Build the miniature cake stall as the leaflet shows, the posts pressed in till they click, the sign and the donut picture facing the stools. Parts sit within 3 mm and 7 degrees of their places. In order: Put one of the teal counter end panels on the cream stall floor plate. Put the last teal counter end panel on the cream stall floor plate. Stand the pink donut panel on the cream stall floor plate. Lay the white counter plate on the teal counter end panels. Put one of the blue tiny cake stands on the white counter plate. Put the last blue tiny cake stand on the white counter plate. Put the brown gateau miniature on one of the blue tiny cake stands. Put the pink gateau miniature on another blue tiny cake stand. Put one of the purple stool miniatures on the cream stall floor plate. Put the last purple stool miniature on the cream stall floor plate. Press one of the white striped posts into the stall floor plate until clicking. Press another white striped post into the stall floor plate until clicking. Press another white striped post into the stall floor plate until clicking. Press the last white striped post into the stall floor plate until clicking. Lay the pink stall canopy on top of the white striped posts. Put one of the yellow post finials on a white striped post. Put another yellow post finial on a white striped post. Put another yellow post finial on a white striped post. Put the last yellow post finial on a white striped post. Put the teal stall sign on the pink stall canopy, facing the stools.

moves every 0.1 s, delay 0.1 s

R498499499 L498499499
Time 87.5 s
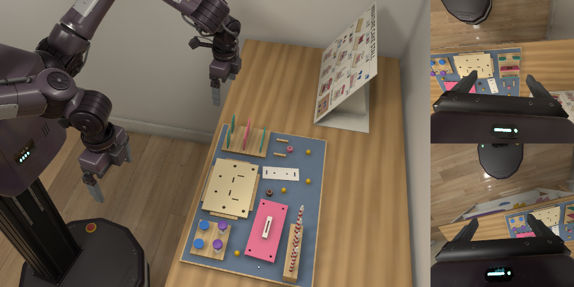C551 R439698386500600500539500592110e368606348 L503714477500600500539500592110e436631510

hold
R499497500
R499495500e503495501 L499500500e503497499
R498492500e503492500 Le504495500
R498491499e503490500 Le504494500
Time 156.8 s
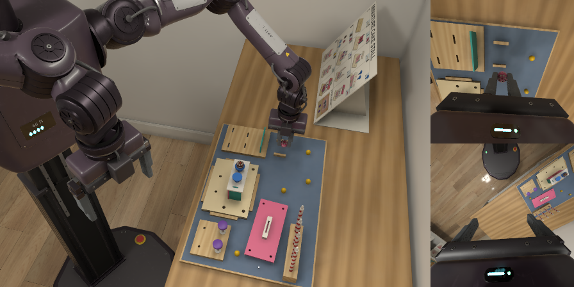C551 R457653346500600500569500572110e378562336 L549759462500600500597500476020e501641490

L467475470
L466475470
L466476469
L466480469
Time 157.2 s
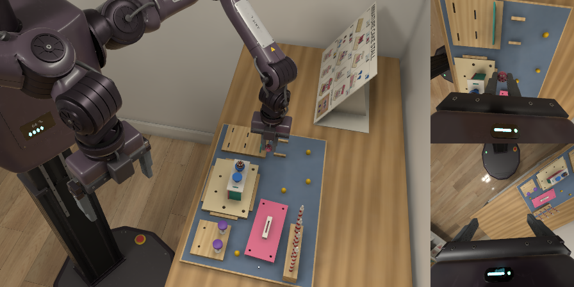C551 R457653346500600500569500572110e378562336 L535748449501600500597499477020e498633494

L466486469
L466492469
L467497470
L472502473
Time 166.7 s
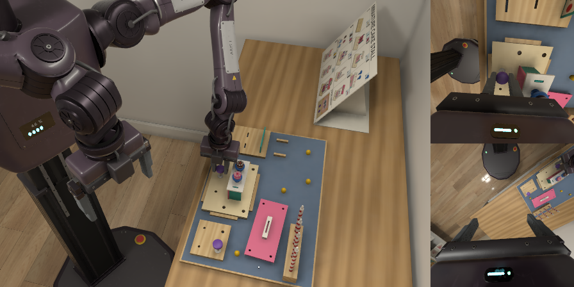C551 R457653346500600500569500572110e378562336 L499767443499600500597500477026e499640493

hold
hold
hold
hold
hold
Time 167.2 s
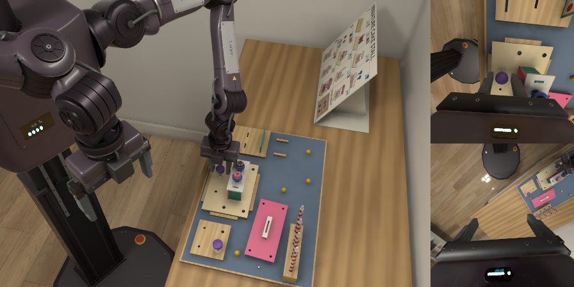C551 R457653346500600500569500572110e378562336 L499767443500600500597500477038e499640493

L498499500
hold
hold
hold
L499492500
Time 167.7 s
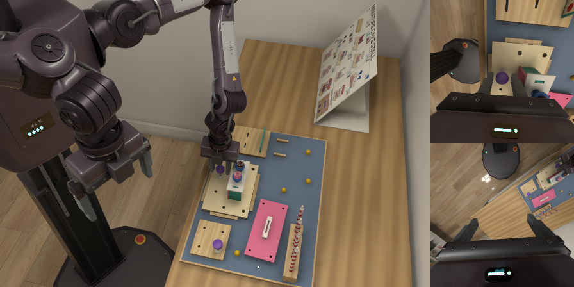C551 R457653346500600500569500572110e378562336 L499767443500600500597500477038e499640493

L499484500
L499476500
L498470499
L498467493
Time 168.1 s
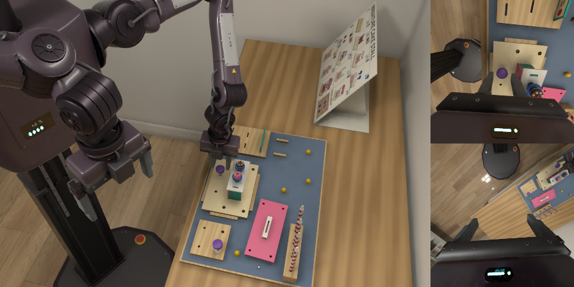C551 R457653346500600500569500572110e378562336 L499759443500600500597500477038e498636494

L498468485
L498473473
L498479463
L498488456
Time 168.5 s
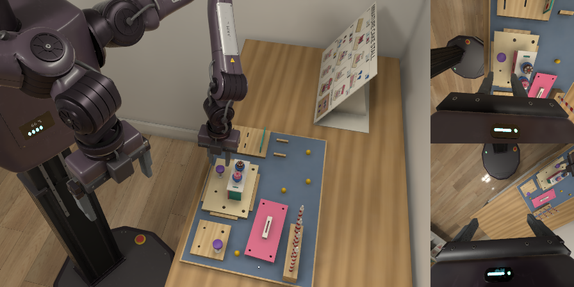C551 R457653346500600500569500572110e378562336 L499747434500600499597500477038e497632495

L498497453e519538471
L497505452
L497509452
L496512453
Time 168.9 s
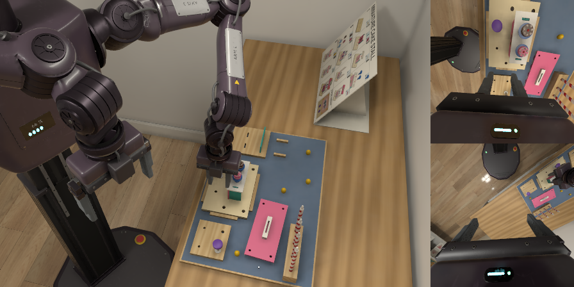C551 R457653346500600500569500572110e378562336 L498746413499600500597500476038e504647484

L497513453
L497514453
L497514454500500499500e507519452
L497514459e505513455
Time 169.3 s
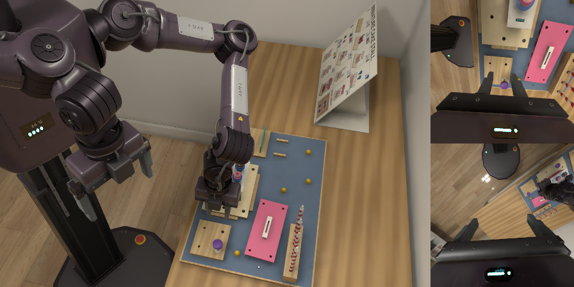C551 R457653346500600500569500572110e378562336 L497753392499600500597501477038e508662465

L498513466
L498514478
L498513489
L498510497
